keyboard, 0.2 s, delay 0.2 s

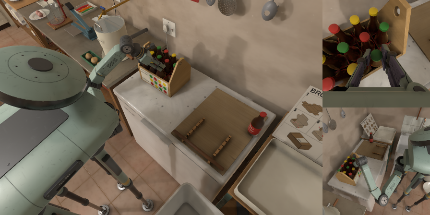R -71 757 862, 62 76 18, 29 -2 -96, 27. Base. Camera 945, -7 81 59, 100 8 0

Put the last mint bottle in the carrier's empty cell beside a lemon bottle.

> f1 x26
